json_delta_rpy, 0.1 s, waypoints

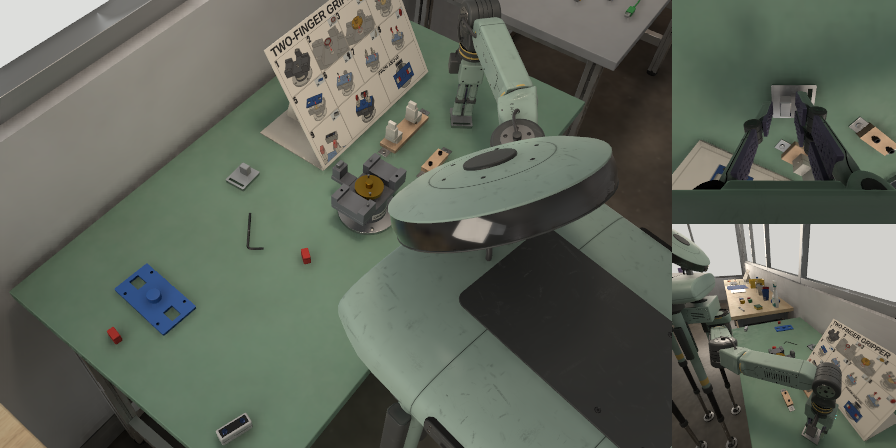R 608 -554 41, 0 0 -100, -73 69 0, 28. Base. Camera -106 454 1173, 45 -39 -80, -65 -76 0

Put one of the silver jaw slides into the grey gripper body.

{"arm": {"position": {"x": -0.2, "y": 0.4, "z": -1.3}, "rotation": {"roll": -0.2, "pitch": -0.1, "yaw": 0.6}}, "base": {"forward": 0.2, "left": 0.3, "turn_left": 0.0}}
